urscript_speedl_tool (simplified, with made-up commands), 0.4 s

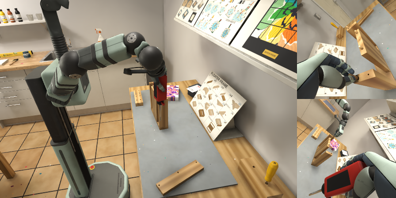R 12 343 645, 3 99 15, 26 -15 95, 25, tips -16 18 97, 20 50 103, 8 61 105, -10 61 102. L 11 549 1158, 0 100 0, -61 0 79, 1, tips 13 -33 105, 20 -48 105, 5 -47 106, -8 -34 54. Base. Camera 816, -3 53 85, 100 7 0

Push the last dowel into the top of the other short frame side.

right: speedl(in_tool([0.001, 0.001, 0.000, 0.00, 0.00, 0.00]), a=5)
right: rq_move(225)
right: set_thumb([0.000, 0.000, 0.000])
right: set_index([0.000, 0.000, 0.000])
right: set_middle([0.000, 0.000, 0.000])
right: set_ring([0.000, 0.000, 0.000])
left: speedl(in_tool([0.001, 0.003, 0.011, 0.00, 0.00, 0.00]), a=5)
left: rq_move(255)
left: set_thumb([0.000, 0.000, 0.000])
left: set_index([0.000, 0.000, 0.000])
left: set_middle([0.000, 0.000, 0.000])
left: set_ring([0.000, 0.000, 0.000])
set_base([0.000, 0.000, 0.000])
